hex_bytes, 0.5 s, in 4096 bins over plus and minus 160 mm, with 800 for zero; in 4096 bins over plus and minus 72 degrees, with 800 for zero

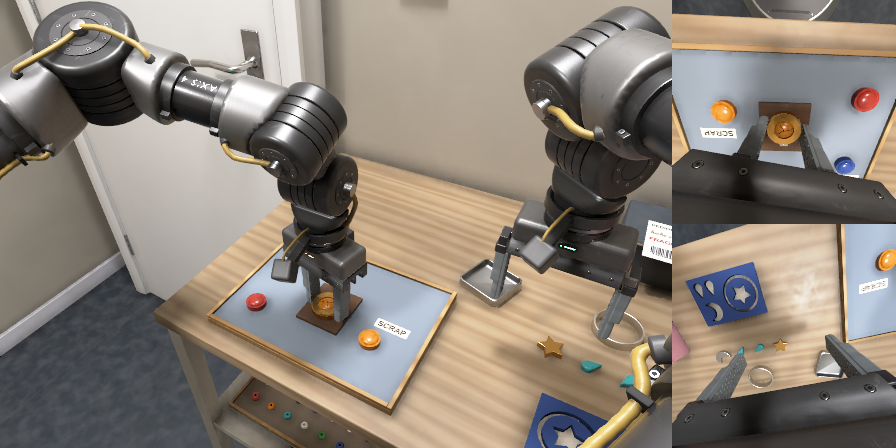R 230 431 387, 0 100 0, -85 0 53, 110. L -34 515 479, 0 100 0, -73 0 68, 44. Camera 546, -3 61 79, 100 4 0

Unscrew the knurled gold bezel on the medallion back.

8017FF8008008008000007FB8077EB800800800B07
